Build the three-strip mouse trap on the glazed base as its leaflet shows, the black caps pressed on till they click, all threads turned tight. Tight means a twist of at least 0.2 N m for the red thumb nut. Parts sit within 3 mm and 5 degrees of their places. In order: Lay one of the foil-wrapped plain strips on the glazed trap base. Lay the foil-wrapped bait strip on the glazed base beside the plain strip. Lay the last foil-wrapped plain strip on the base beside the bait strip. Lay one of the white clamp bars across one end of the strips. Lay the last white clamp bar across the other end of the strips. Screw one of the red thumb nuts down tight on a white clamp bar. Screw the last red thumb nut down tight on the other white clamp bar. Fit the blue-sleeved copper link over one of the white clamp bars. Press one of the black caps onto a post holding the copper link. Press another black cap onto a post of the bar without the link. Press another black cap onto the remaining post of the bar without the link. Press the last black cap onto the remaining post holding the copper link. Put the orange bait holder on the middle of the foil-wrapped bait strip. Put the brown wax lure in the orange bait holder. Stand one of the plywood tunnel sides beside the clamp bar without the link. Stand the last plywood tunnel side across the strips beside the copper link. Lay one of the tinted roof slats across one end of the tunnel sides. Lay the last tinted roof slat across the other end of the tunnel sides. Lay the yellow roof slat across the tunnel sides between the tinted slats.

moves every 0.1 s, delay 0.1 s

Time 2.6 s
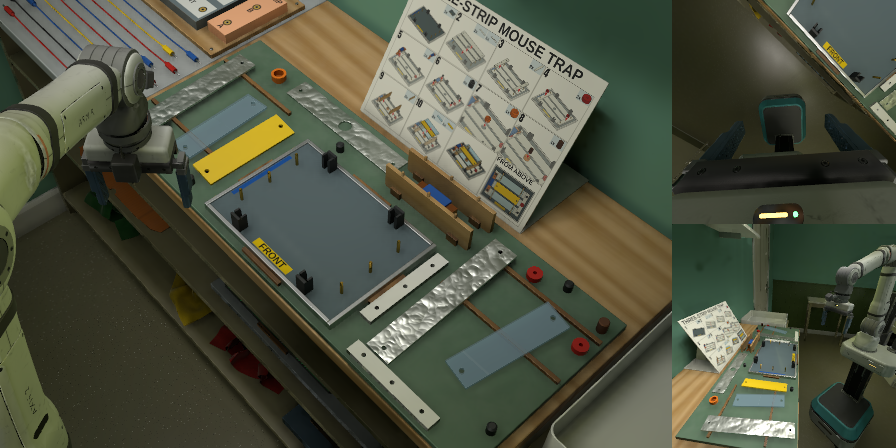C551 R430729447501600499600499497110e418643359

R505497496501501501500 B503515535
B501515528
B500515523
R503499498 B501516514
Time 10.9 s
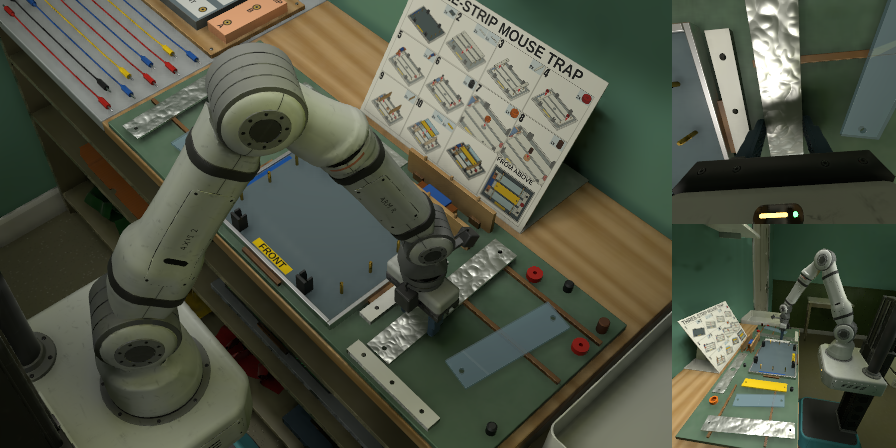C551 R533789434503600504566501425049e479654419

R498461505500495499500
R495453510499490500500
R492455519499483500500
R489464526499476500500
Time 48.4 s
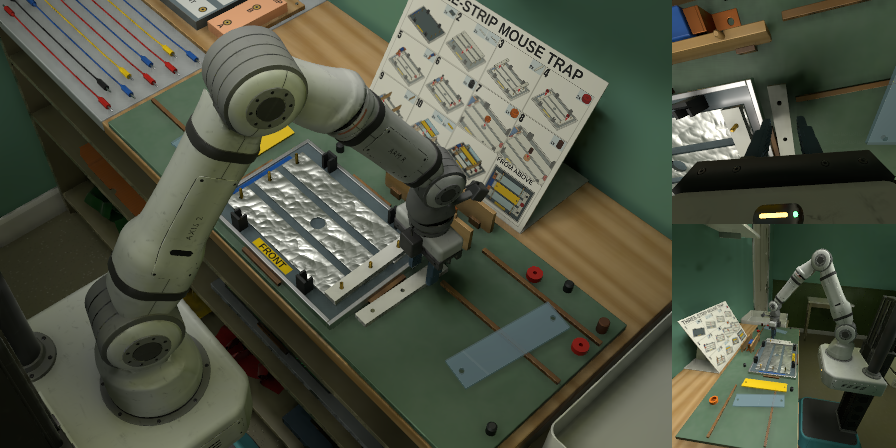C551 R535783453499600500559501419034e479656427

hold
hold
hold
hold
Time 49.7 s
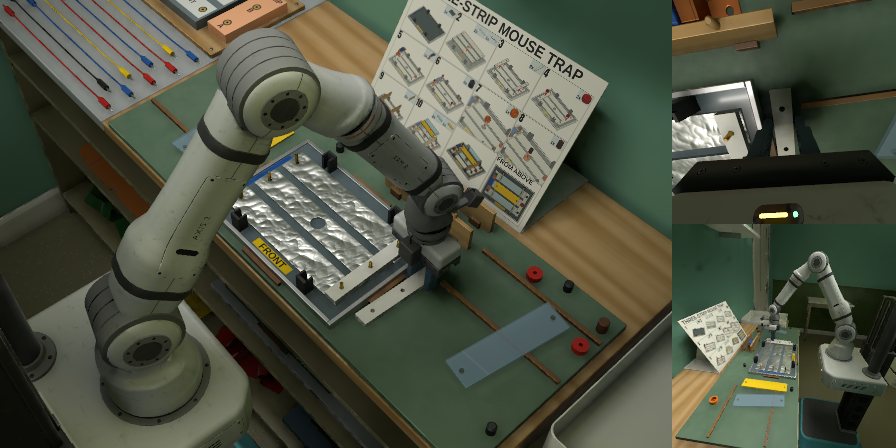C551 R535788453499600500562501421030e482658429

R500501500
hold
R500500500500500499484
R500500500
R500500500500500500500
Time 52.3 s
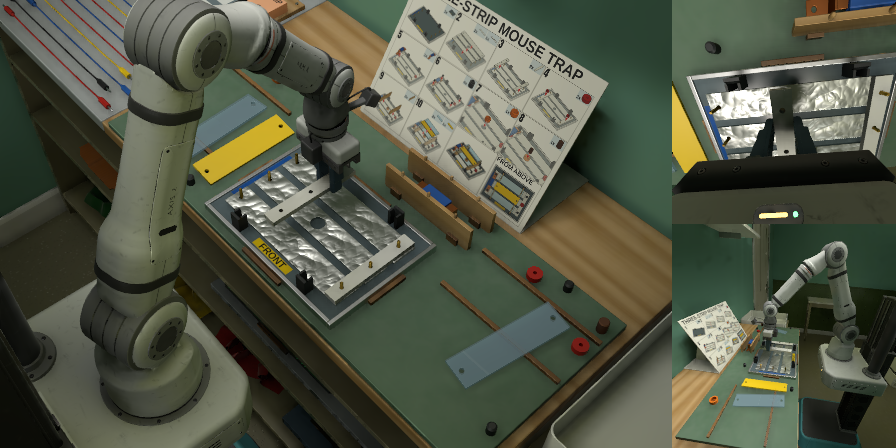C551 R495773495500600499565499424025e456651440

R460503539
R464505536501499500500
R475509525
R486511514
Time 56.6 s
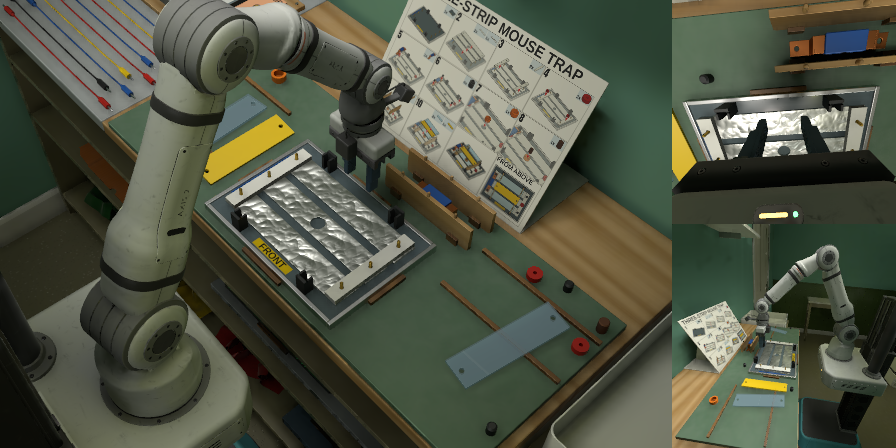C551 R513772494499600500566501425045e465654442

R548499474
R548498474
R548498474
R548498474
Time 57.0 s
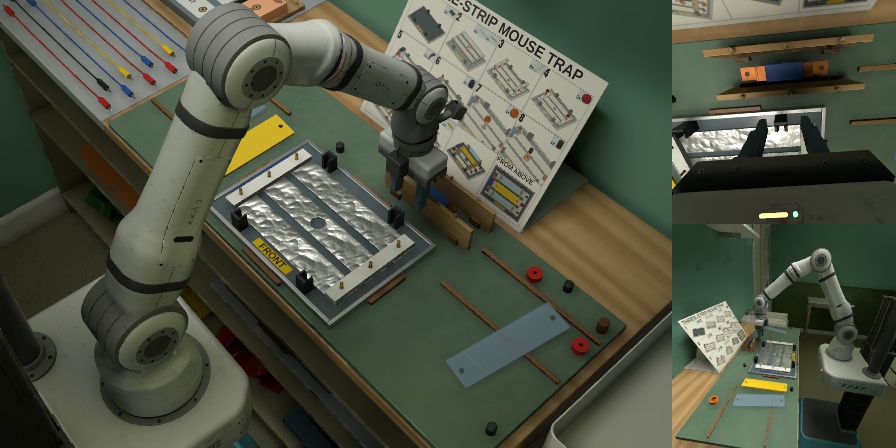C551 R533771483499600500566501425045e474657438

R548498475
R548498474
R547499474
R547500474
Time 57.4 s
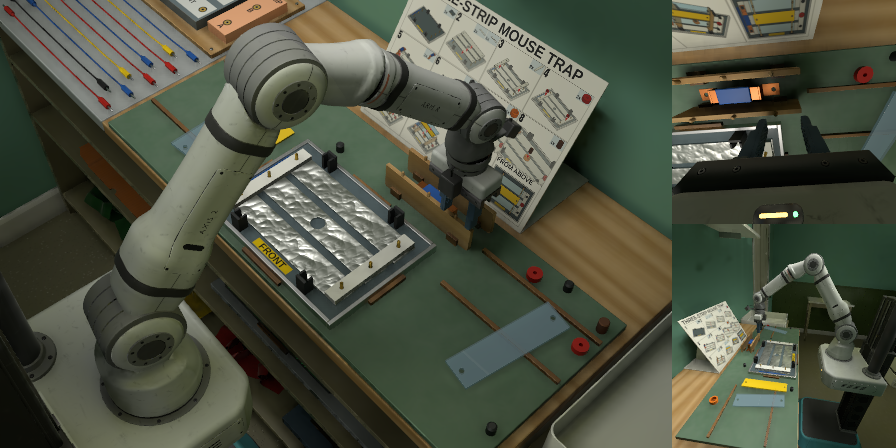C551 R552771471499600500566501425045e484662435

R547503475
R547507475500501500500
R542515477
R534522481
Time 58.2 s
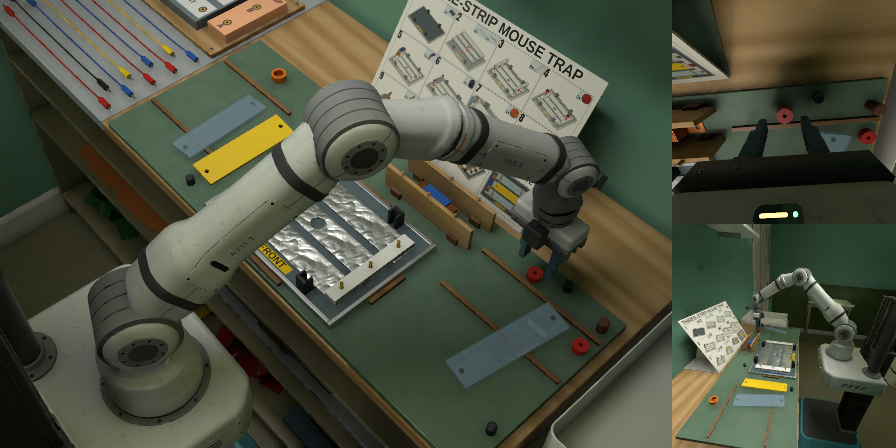C551 R582780455499600500566501425045e505678430

hold
hold
hold
hold
R500508500
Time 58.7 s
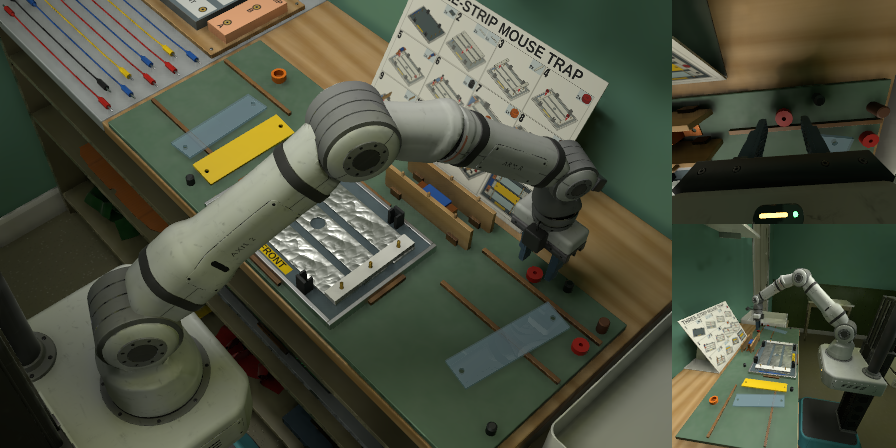C551 R582782455499600500566501425045e505678430

R500516500
R500519500
R500515500
R499508500
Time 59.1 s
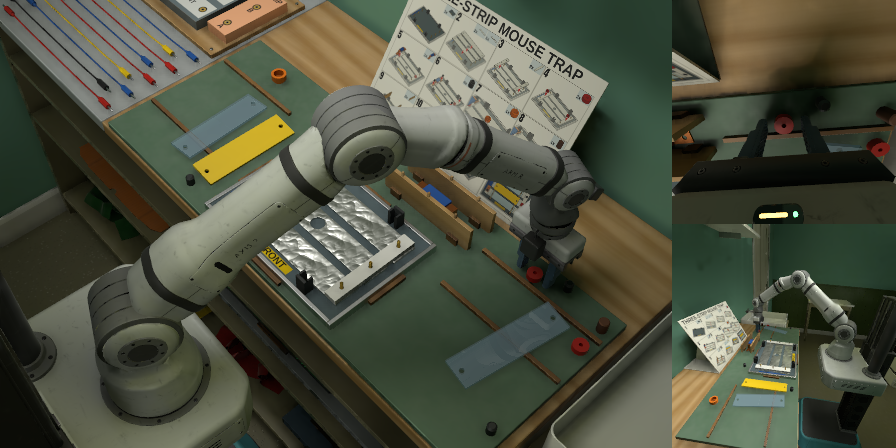C551 R582788455499600500566501425045e507681431

hold
hold
R500499499500500500470
hold
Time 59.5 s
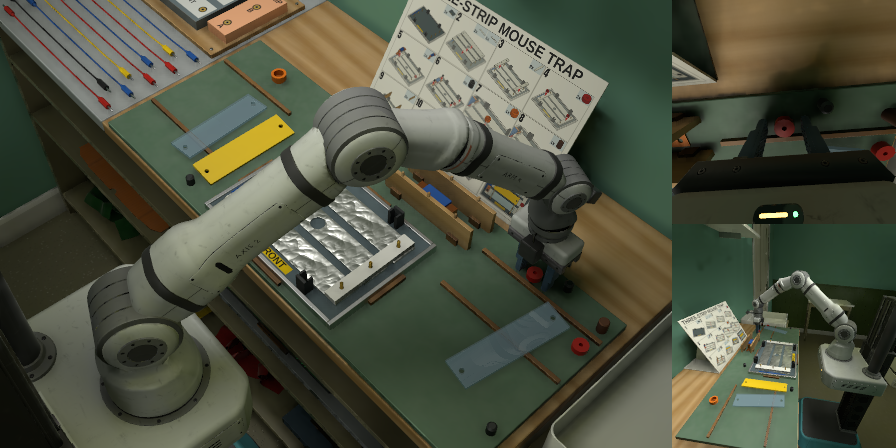C551 R582789455499600500566501425045e508681431

hold
hold
hold
hold
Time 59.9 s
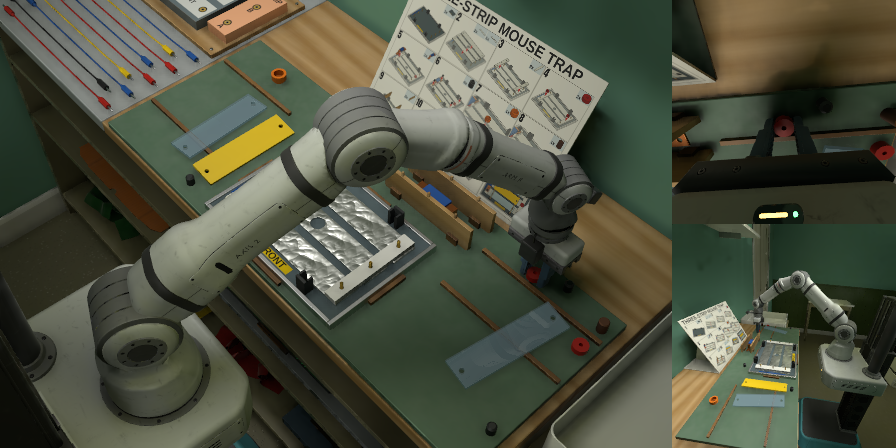C551 R582789455499600500566501425025e508681431

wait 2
R497491500
R491482500500499500500
R475477500500496500500
R459480500500494500500
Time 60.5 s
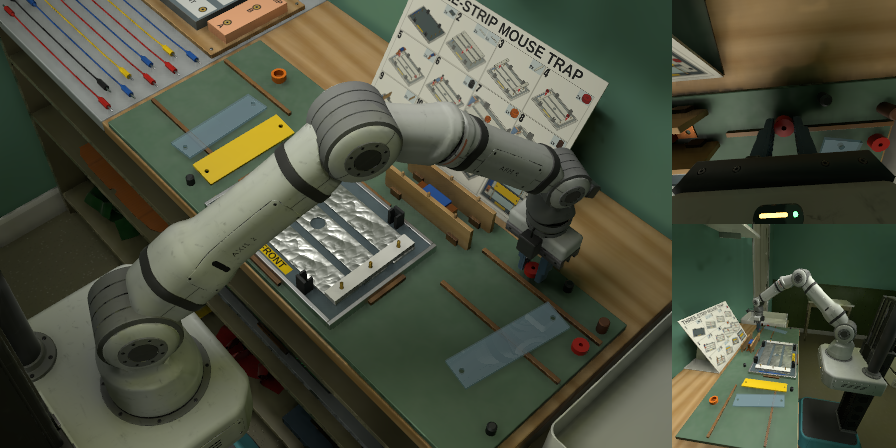C551 R579784455499600500567501425025e506679431

R450485500500493500500
R447489500500492500500
R446492500500492501500
R445493500500492501500
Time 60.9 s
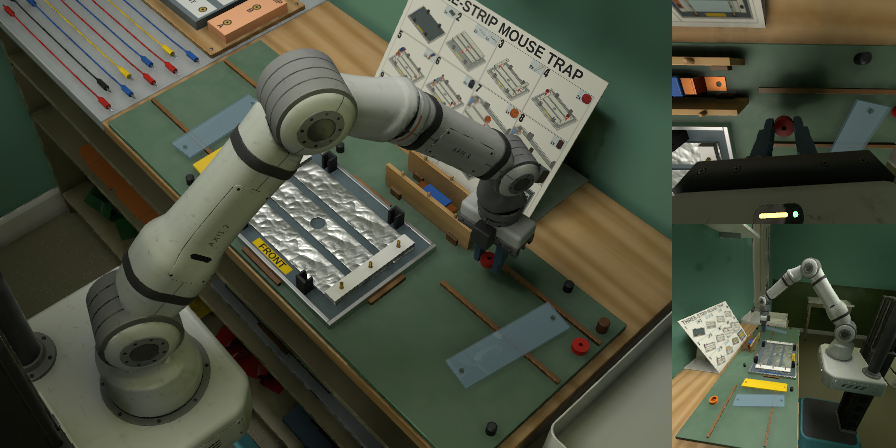C551 R559779455500600500574500433025e492665429

R445493500499492500500
R446493500499492500500
R446493500500492501500
R446494500500492501500
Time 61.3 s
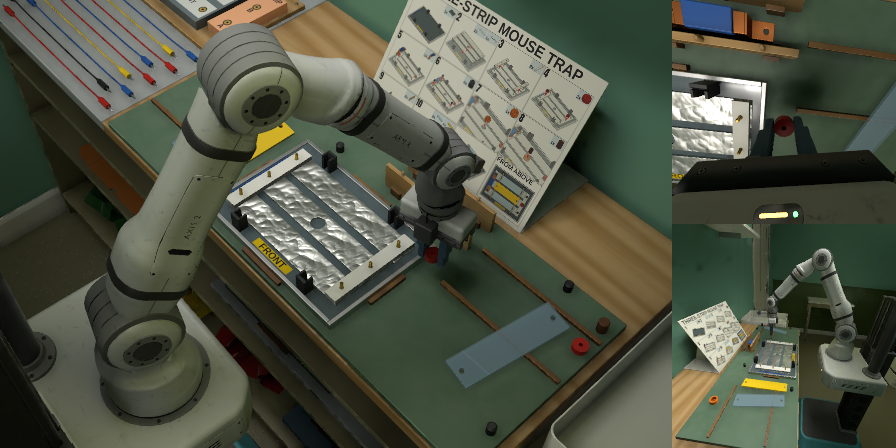C551 R536776456500600499582499442025e477655427

R450496500500493501500
R455499500500494501500
R470505500500495501500
R483509500
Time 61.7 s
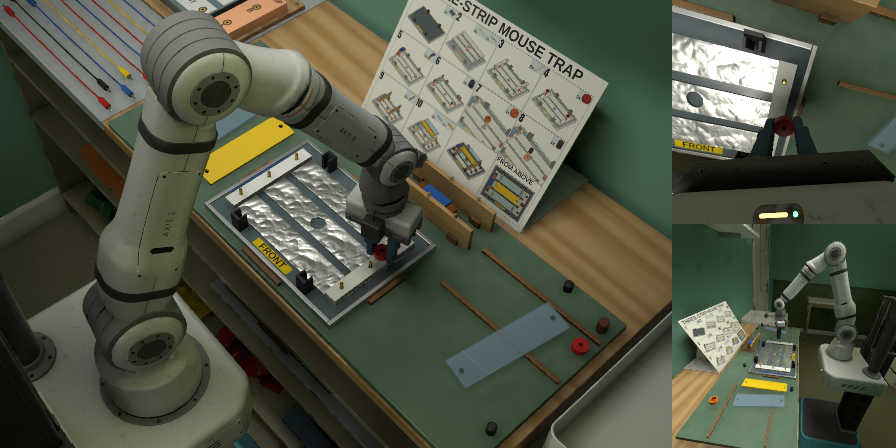C551 R516775456500600499587500450025e463649425

R494507500
hold
hold
hold
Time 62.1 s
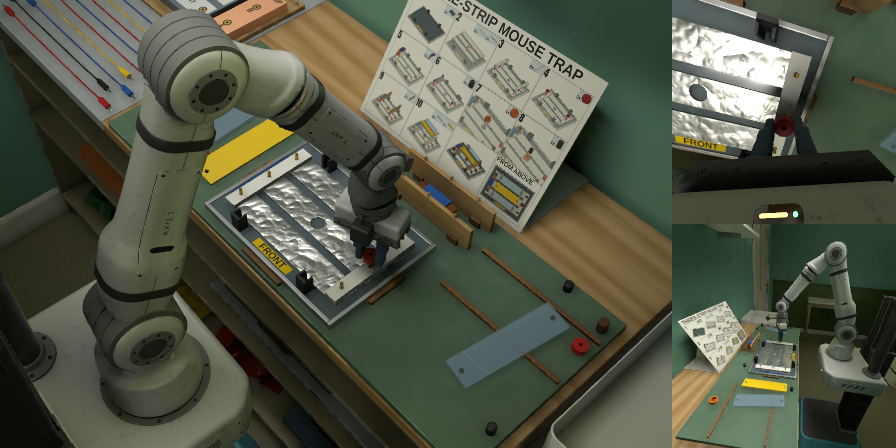C551 R513777456499600499588501452025e462648425

hold
R500501500
R500503500
R500504500
R500505500
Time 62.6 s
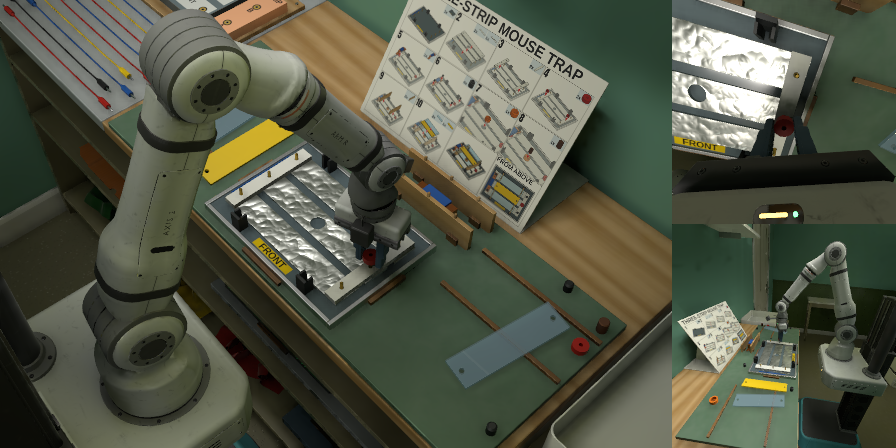C551 R513778456499600499587501452025e463649425

R500505500
R500505500
R499505500
R499505499
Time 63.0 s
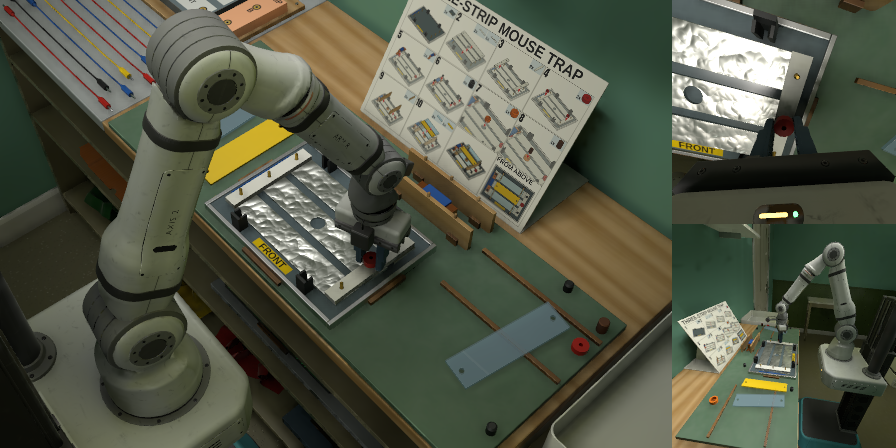C551 R513780456499600499587501452025e464649426

R500503500
R500501500
hold
hold
R500500500500521500500
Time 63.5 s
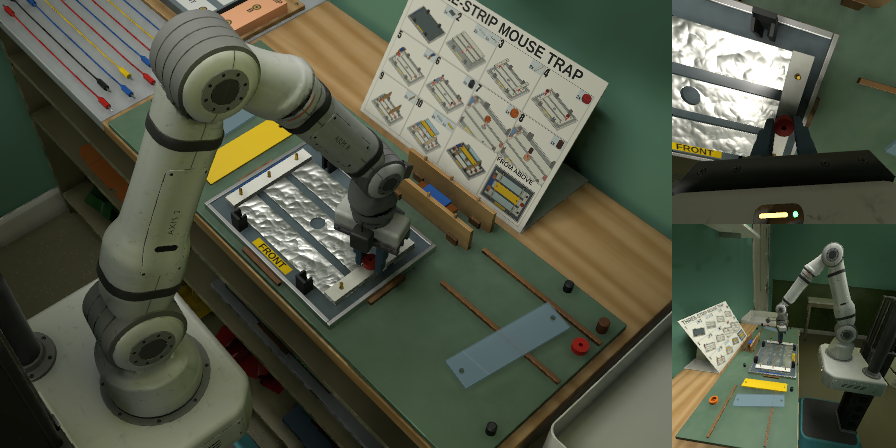C551 R513781456499600499587501452025e465650427

R500500500500542500500
R500500500500551500500
R500500500499552500500
R500500500499552500500
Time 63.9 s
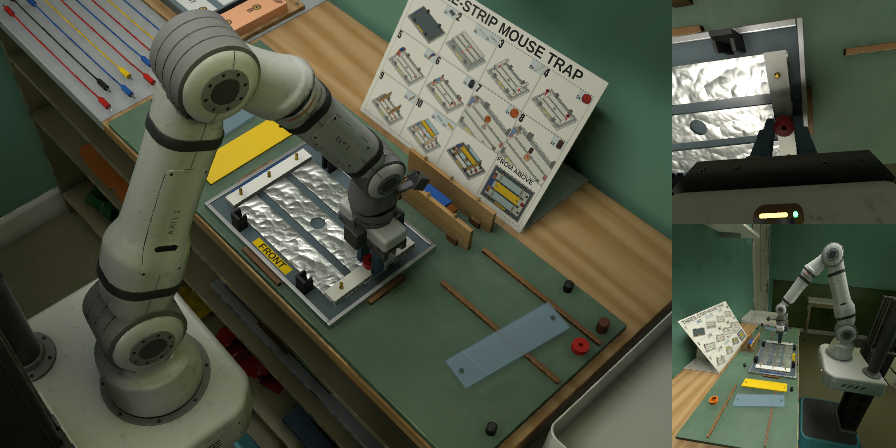C551 R513781456499600500556500417025e465650427

R500500500500552499500
R500500500500552499500
R500500499500552500500
R500501499500552500500
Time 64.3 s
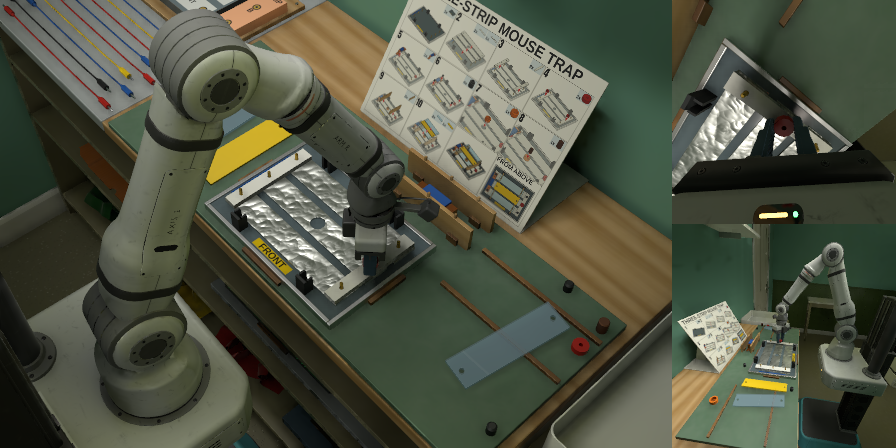C551 R513781456500600499484499401025e465650427

R500501499500553500500
R500500500500553500500
R500501500500552500500
R500501500500552500500
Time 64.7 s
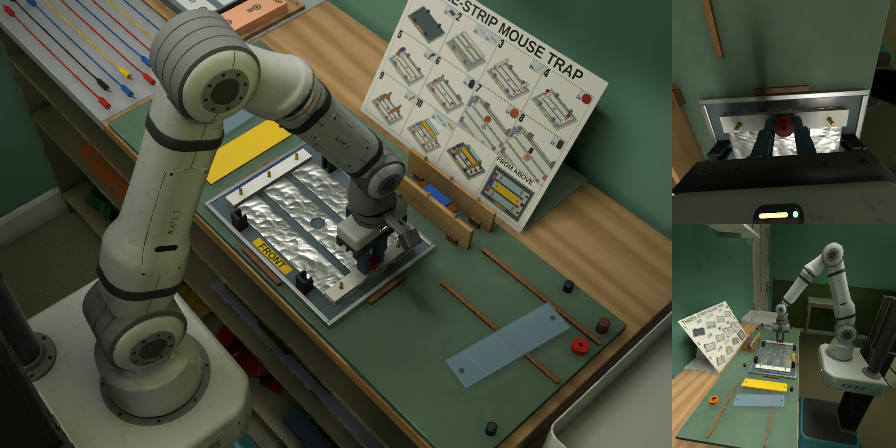C551 R513781456499600500420499439024e465650427

R500501500500552500500
R500501500500552500500
R500501500500553500500
R500501500500553500500
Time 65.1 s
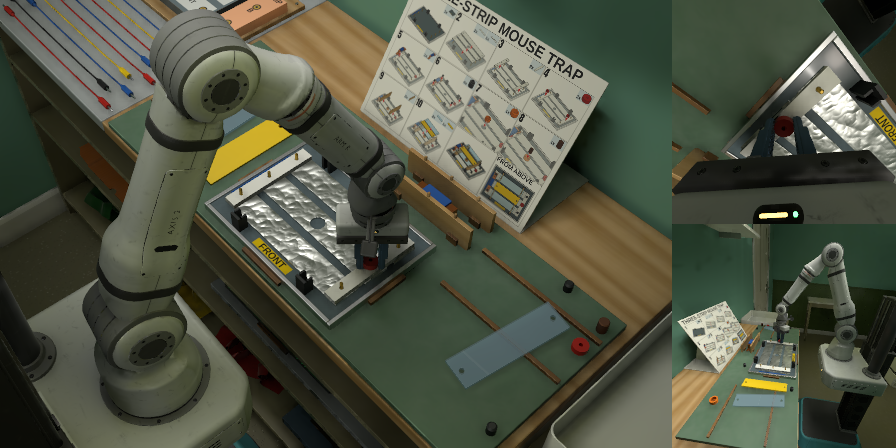C551 R513781456499600500400499510024e465650427

R500501500500549500500
R500501500500531500500
R500501500500512500500
hold
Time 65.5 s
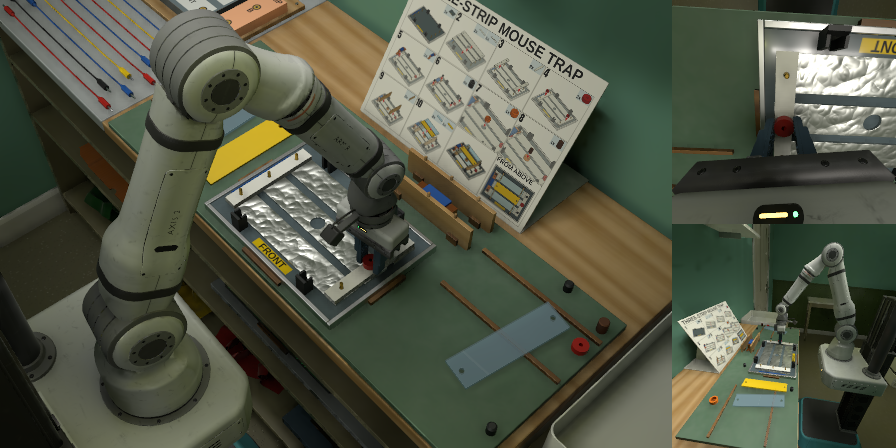C551 R513781456499600500426500567024e465650427

hold
R500501500500500500510
R500501500500500500508
hold
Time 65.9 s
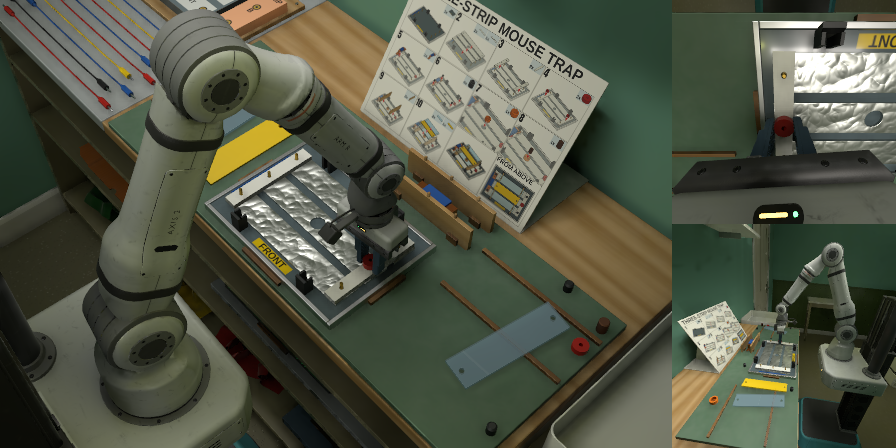C551 R513781456499600500428500569024e465650427

hold
R500499499500496500500
R500499499500477500500
R500500500500456500500
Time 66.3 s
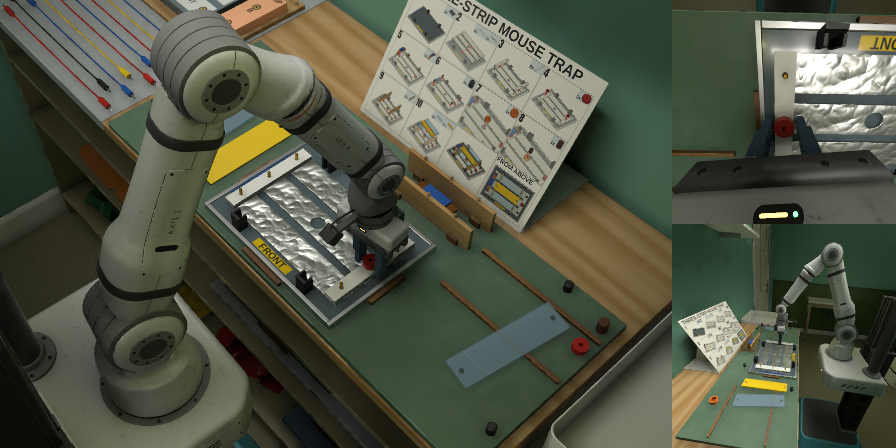C551 R513782456499600500424500565032e465650427

R500500500500445500500
R500500500500443500500
R500499500500443500500
R500500500500443501500
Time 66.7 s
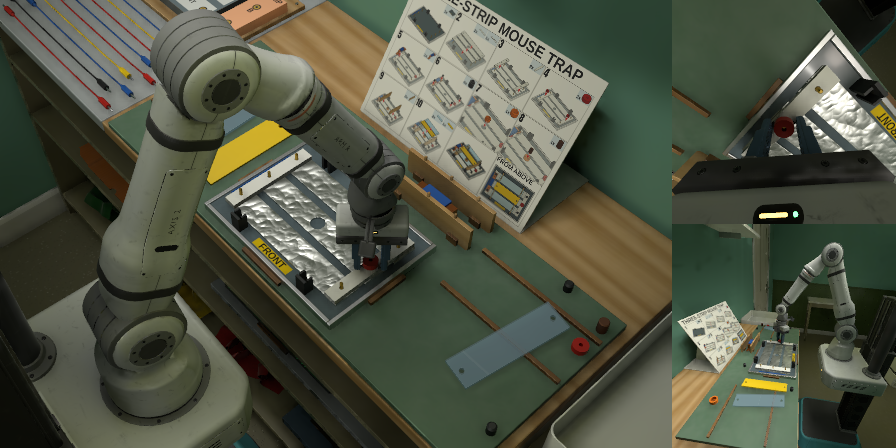C551 R513782456500600500400499493032e465650427

R500500500500443501500
R500500500500443500500
R499500500500443500500
R499500500500443500500
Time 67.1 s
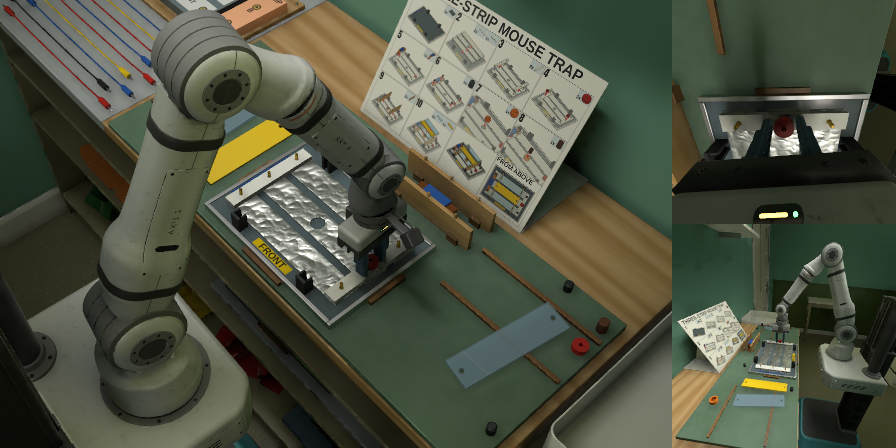C551 R513782456499600499437499422032e465650427

R500500500500443500500
R500499500500443500500
R500499500500443501500
R500500500500443501500
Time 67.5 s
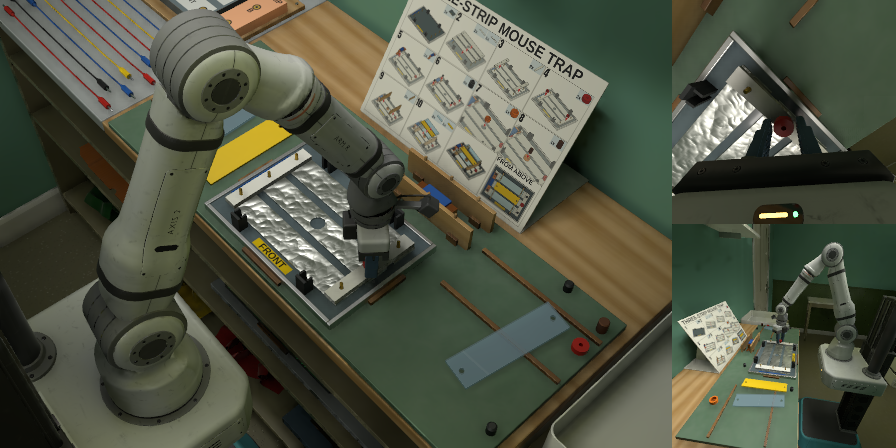C551 R513782456500600499514499401032e465650427

R500500500500444500500
R500500500500444500500
R500500500500443500500
R500500500500443500500
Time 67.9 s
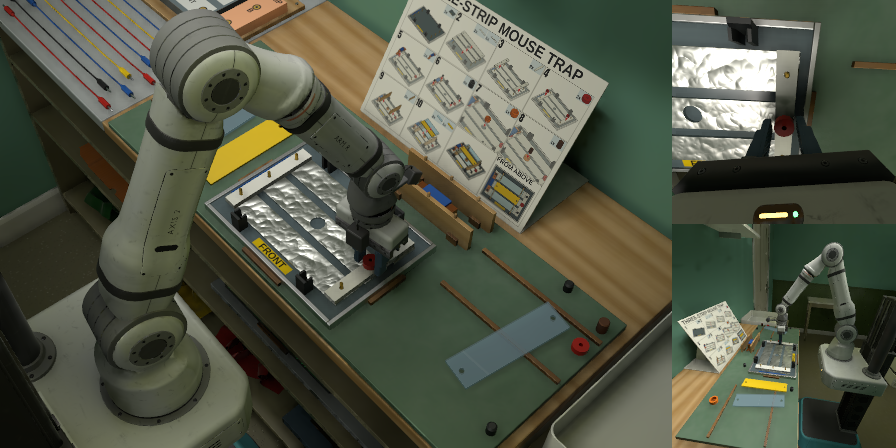C551 R513782456499600499582500443032e465650427

R500500500500443500500
R500500500500443500500
R500500500500443501500
R500500500500443501500
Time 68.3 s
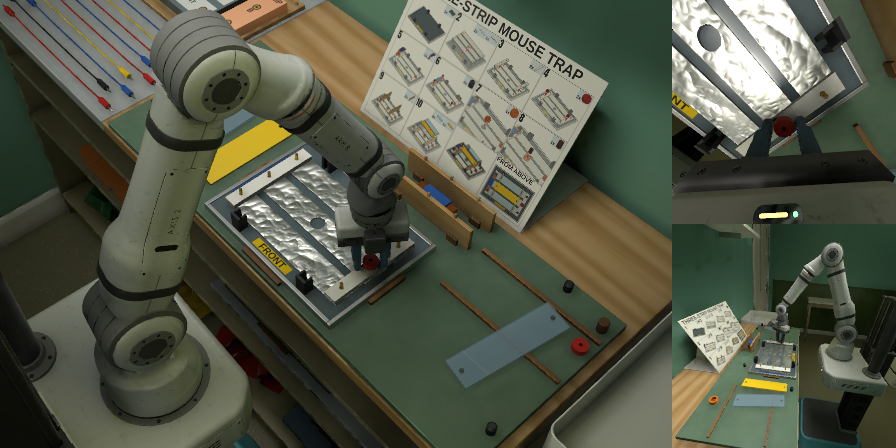C551 R513782456500600499598501521032e465650427

R500499500501443500500
R500500499501443500500
R500500499500443500500
R500500500500443500500
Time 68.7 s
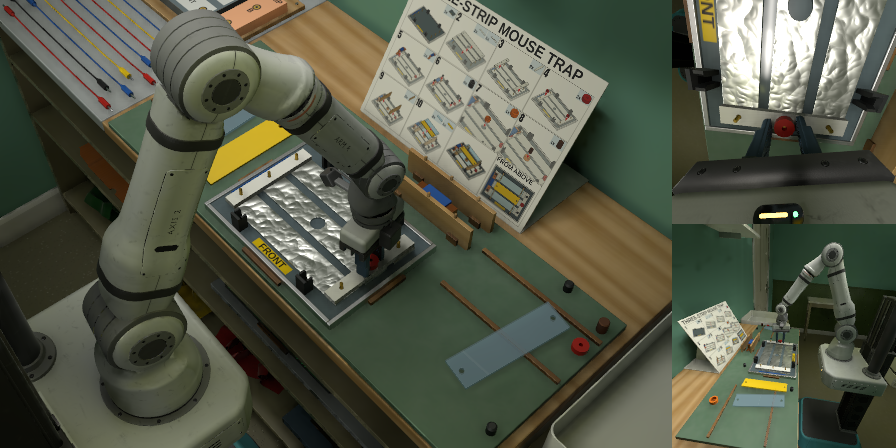C551 R513782456499600500551501586032e465650427

R500499501500443500500
R500499500500447500500
R500500500500466500500
hold
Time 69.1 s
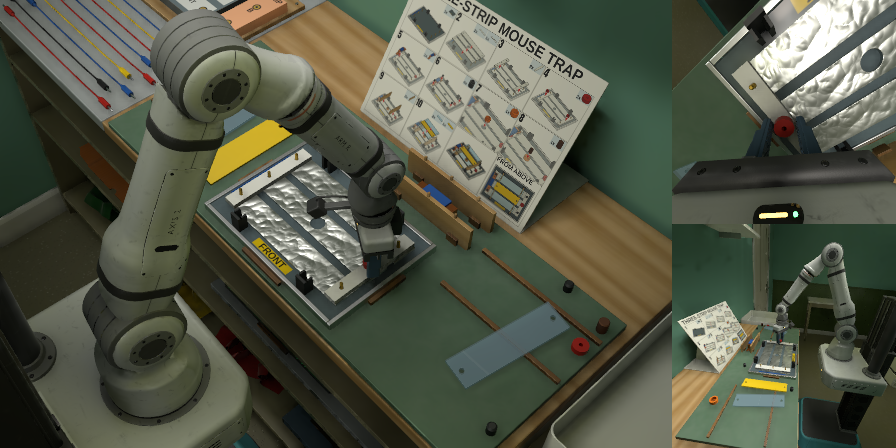C551 R513782456499600499476501597032e465650427

R500500500500498500500
R500500500500500500481
hold
hold
